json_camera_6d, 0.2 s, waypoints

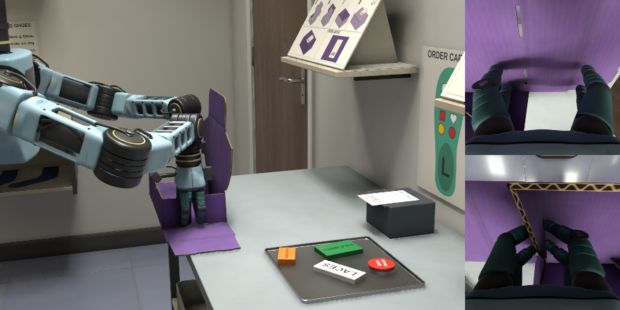R -97 151 1510, 4 97 24, -25 -22 94, 0, tips 19 -8 131, 19 7 130, -19 8 130, -19 -6 130. L -112 87 1741, 7 95 30, -25 -28 93, 112, tips 19 66 131, 19 -67 131, -19 -62 132, -19 67 131. Base. Camera 1326, -3 -97 -24
{"right": {"position": [-0.097, 0.151, 1.510], "rotation": [-0.968, 0.094, -0.232, -0.247, -0.224, 0.943], "gripper": 0.000, "thumb": [0.019, -0.008, 0.131], "index": [0.019, 0.007, 0.130], "middle": [-0.019, 0.008, 0.130], "ring": [-0.019, -0.006, 0.130]}, "left": {"position": [-0.112, 0.087, 1.741], "rotation": [-0.967, 0.138, -0.215, -0.246, -0.278, 0.928], "gripper": 0.112, "thumb": [0.019, 0.066, 0.131], "index": [0.019, -0.067, 0.131], "middle": [-0.019, -0.062, 0.132], "ring": [-0.019, 0.067, 0.131]}, "base": [0.000, 0.000, 0.000]}

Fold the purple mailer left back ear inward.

{"right": {"position": [-0.098, 0.161, 1.513], "rotation": [-0.968, 0.087, -0.236, -0.250, -0.225, 0.942], "gripper": 0.000, "thumb": [0.019, 0.001, 0.128], "index": [0.019, -0.005, 0.126], "middle": [-0.019, -0.002, 0.126], "ring": [-0.019, 0.004, 0.126]}, "left": {"position": [-0.106, 0.088, 1.737], "rotation": [-0.968, 0.138, -0.211, -0.243, -0.278, 0.929], "gripper": 0.112, "thumb": [0.019, 0.066, 0.131], "index": [0.019, -0.067, 0.131], "middle": [-0.019, -0.073, 0.128], "ring": [-0.019, 0.067, 0.131]}, "base": [0.001, 0.001, 0.000]}
